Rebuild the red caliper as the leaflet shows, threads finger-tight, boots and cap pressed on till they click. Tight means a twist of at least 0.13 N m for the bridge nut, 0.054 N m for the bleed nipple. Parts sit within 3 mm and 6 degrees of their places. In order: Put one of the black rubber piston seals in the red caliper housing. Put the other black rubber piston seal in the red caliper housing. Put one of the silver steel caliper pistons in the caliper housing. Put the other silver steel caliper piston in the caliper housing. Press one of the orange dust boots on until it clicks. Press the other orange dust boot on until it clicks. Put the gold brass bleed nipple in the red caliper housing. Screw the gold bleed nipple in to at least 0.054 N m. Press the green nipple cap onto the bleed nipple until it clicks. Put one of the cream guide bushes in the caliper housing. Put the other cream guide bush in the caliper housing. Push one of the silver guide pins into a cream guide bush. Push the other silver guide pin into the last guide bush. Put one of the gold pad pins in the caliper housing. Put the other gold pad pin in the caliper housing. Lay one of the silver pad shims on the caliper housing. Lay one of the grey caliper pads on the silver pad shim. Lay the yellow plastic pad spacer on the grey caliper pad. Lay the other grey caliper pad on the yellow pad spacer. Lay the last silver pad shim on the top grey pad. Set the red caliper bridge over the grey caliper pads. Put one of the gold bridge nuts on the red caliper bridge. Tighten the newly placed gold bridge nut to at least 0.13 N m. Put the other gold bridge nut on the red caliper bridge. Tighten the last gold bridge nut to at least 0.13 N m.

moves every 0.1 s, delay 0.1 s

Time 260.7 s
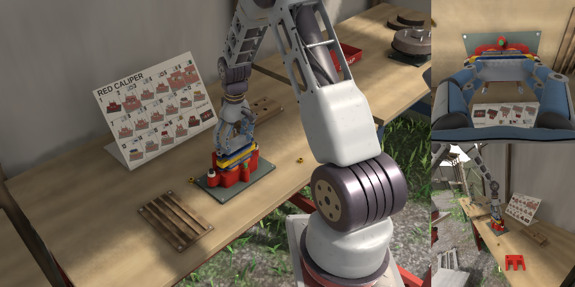C538 R504695507499600500424499435069t518457647i518543647m482552647r482450647e527557453

R500502501500500499500
R500504502
R500505501
R500505500
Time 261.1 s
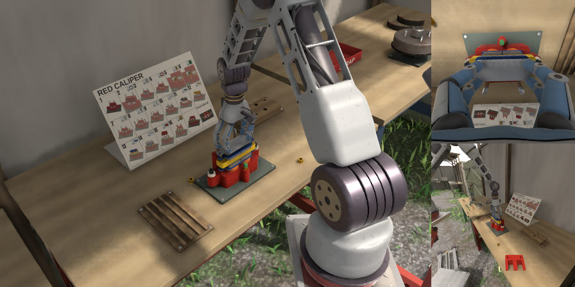C538 R504696507500600500424500435069t518457647i518543647m482552647r482450647e526558454

R500506500m500506502r500490503
R500507500m500521506r500470508
Rm500529508r500465508
Rt501500500i500501501m500527505r500467504
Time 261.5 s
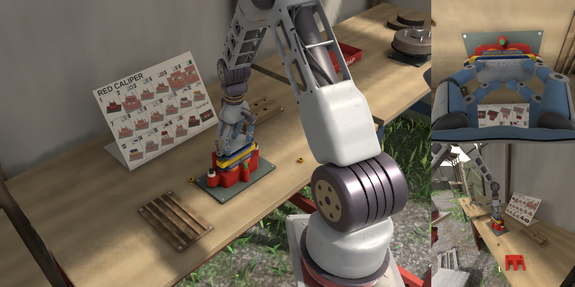C538 R504697507500600500424500435069t518457647i518542646m482517642r482482642e526559454

R501508499m500518502r500473501
Ri500502501m500515501r500479500
Rm500512501r500486500
Rt500499500m500511501r500497501
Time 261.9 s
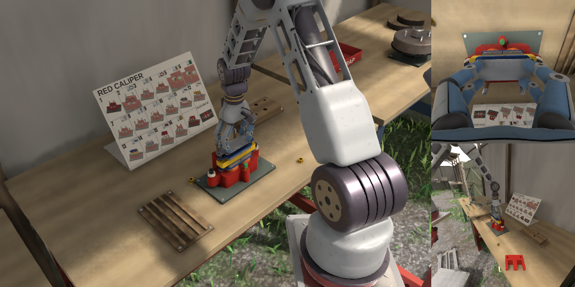C538 R504696507500600500424500435069t519458647i518543646m482539646r482450646e526559454

R500505499i500500502m500510501r500509501
R500502499m500510501r500512501
R500498500r500510500
R500496500m500503500
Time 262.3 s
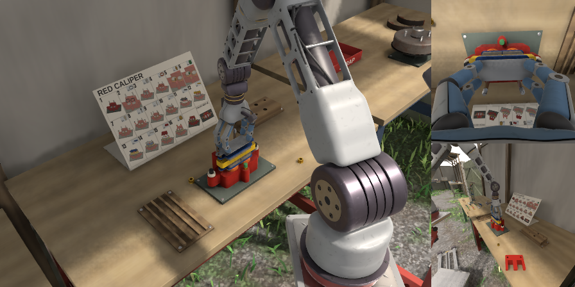C538 R504696507499600499424499435070t519457647i518544647m482547647r482451647e526558454

Ri500499500m500497500
R500498500i500499499m500493500
Rr500501500
hold
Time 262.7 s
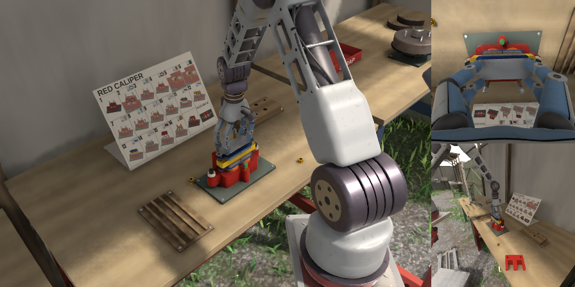C538 R504695507500600500424500435070t519457647i518543648m482548647r482456647e526558453

R499499500t500502500i500499500m500500499r500502500
R499492500t500505500i500495500m500497500r500505500
R500485500500504500500m500495500
R500485500500516500500t500505500i500495500m500495500r500505500
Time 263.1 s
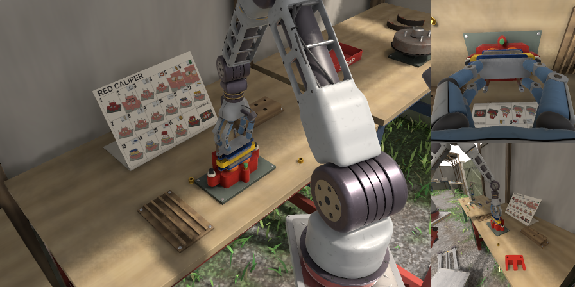C538 R504694507500600500424500435067t519459647i518542647m482544647r482458647e527557453

R500490499500528500500m500495500
R500495499500537500500t500503500i500496500r500504500
R500497499500542500500t500509498i500487497m500487498r500513498
R500499499500543500500t499500500i500500499m500498500r500501500
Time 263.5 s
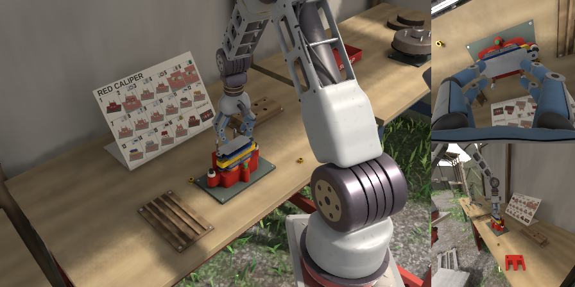C538 R504689507500600500406500467057t519464647i518537647m482538647r482463647e528554450

R500500499500543501500t500498500
R500502499500543501500i500506501
R501503499499542500500
R500506499499539500500
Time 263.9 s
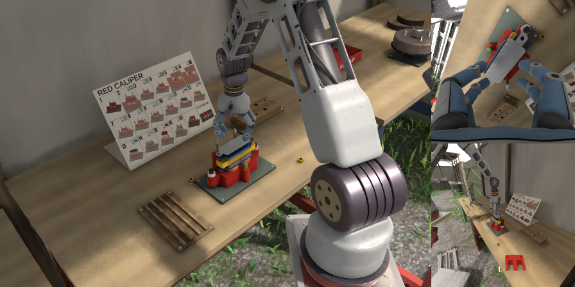C538 R504689507500600501405500530055t519464646i518536646m482535647r482465647e528554450

R500509500500534500500
R500511500500523500500
R500512500500514500500
R500508500
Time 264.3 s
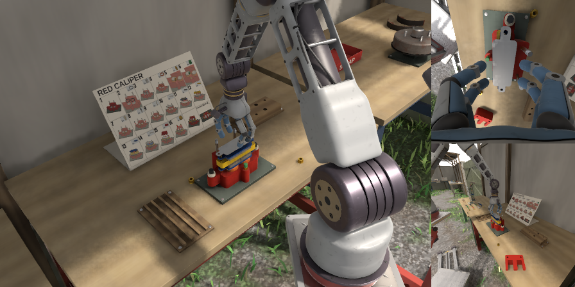C538 R504692507500600500430500571056t519464646i518536646m482536647r482464647e527556451

hold
hold
R500500500
R500501500
R500505500
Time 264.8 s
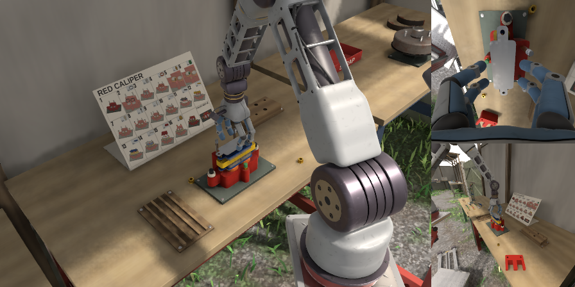C538 R505694507500600500433500575056t519464646i518536646m482536647r482464647e526557453

R500509500
R500510500
R500509500
R500506500
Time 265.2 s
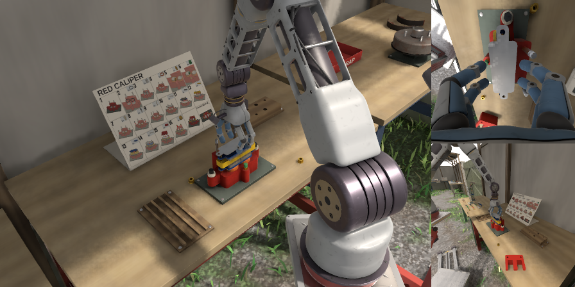C538 R505698506500600500433500575056t519464646i518536646m482536647r482464647e526559454

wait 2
Rt500501500i500498500m500498500r500502500
Rt500505500i500495500m500495500r500505500
Rt500508500i500492500m500491500r500509500
Rt500510500i500494500m500495500r500505500
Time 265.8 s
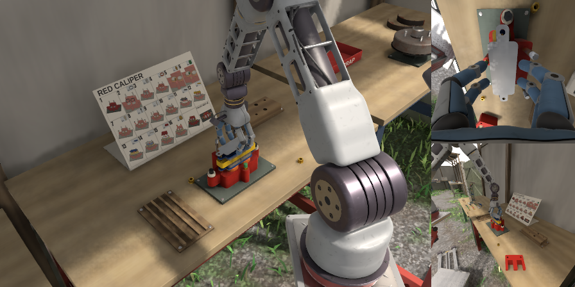C538 R505699506500600500433500575051t519466646i518534646m482534647r482467647e525560455

Rt500505500i500495500m500495500r500505500
Rt499500500i500498500r500502500
Rt500503499i500492498m500492498r500508498
Rt500506498i500488497m500488497r500511497
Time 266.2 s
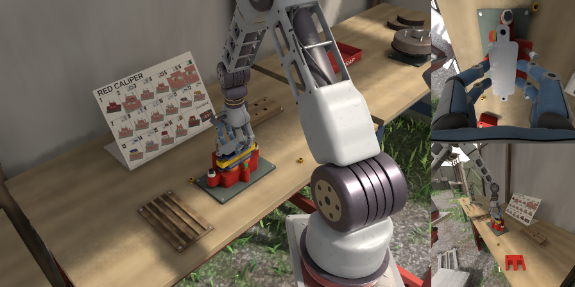C538 R505699506500600500433500575043t519471647i518531647m482530647r482470647e525560455

Rt500507498i500490498
Rt500508498i500491498r500510498
Rt500506499i500494499m500494499r500506499
Rt500498502i500504502m500506502r500495502
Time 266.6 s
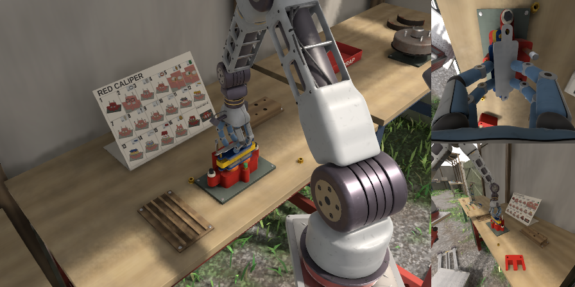C538 R505699506500600500433500575026t518478645i518520644m482519644r482481644e525560455

hold
Rm500507502
hold
Rt500498500i500503500m500503500r500497500
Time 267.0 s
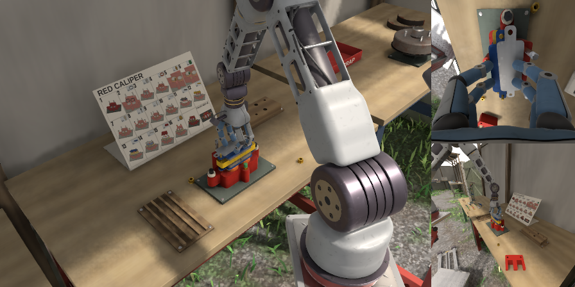C538 R505699506500600500433500575033t518476647i518524646m482525646r482476646e525560455

R500498500t500494500i500506500m500506500r500494500
R499496501t500491500i500509500m500509500r500491500
R498497503500499500500t500491500i500509500m500508500r500491500
R496500505500498500500t500495500i500506500
R495501506500498500500
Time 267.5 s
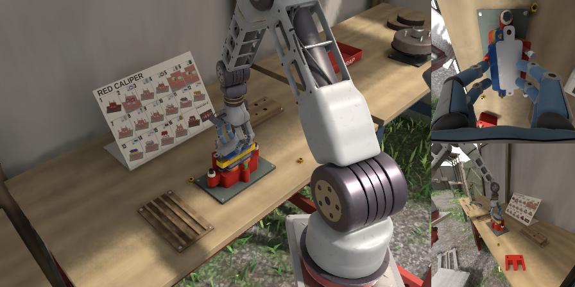C538 R504698507500600500433500574049t518467647i518532647m482532646r482468646e525559455

R495500506500498500500
hold
hold
R500502500
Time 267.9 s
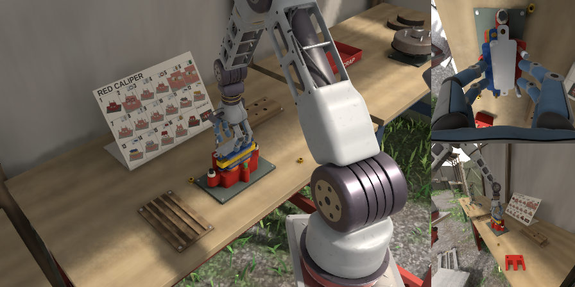C538 R503698509500600500431500572053t518465647i518535647m482534646r482465646e525560455

R500504500
R500505500
R500504500
hold
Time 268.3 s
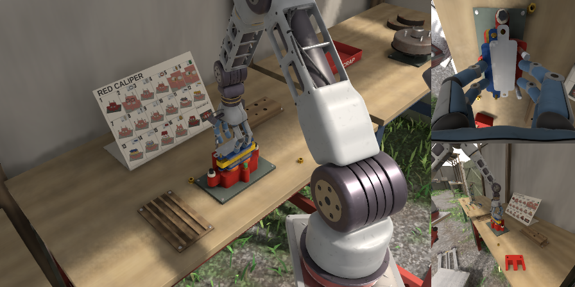C538 R503699509500600500431500572053t518465647i518535647m482534646r482465646e524561456

hold
R500499500
R500498500t500502500i500498500m500499500r500501500
Rt500505500i500495500m500496500r500505500
Rt500504500
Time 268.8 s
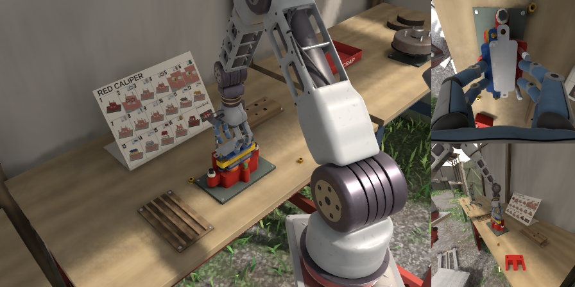C538 R503699509500600500431500572053t518466647i518535647m482534646r482465646e524561456

Rt500501500i500498500m500498500r500501500
Rt500505499i500493499m500493499r500506499
R500501500t500501500i500499500m500499500r500501500
R500503500
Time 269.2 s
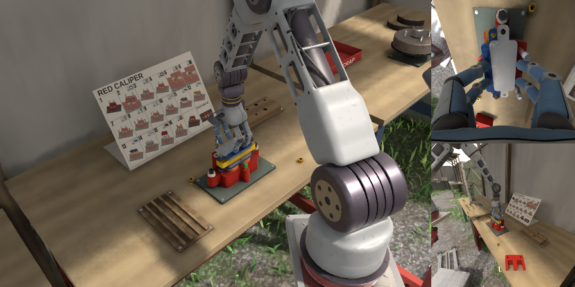C538 R503699509500600500431500572044t518470647i518530646m482531646r482469646e524561456

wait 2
Rt500499500
hold
Rr500499501
R500501500499500500500t500499500
